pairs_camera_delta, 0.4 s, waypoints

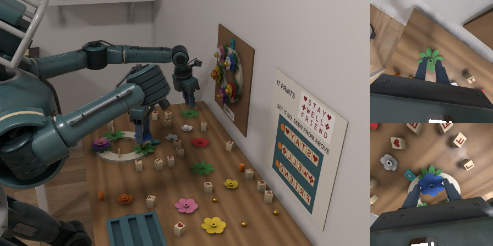R -137 40 1362, -2 88 48, -24 46 -85, 58. L 20 -80 1616, 19 79 58, 57 40 -72, 21. Base. Camera 753, 1 -88 -48

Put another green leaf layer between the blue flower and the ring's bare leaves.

R: position x=-1 y=+5 z=+2 grip=-3 | L: position x=-1 y=+7 z=+4 | base forward=+0 left=+0 turn_left=+0.0
